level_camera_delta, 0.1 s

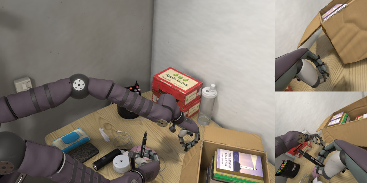R 29 830 744, -22 36 91, 96 22 15, 9, tips 15 30 140, 23 54 141, 6 54 140, -9 37 58, -23 36 52. L 239 954 912, 0 100 -1, -100 0 -2, 6, tips 15 -31 140, 23 -50 141, 6 -53 141, -9 -36 58, -23 -35 52. Camera 1016, 1 58 81, 100 -1 0

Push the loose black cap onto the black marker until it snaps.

R500500500500500500491t501513496i499493497m500494497r500499500l500499500 L470454493494509500494t502487496i499507498m500507497r500500500l500500500
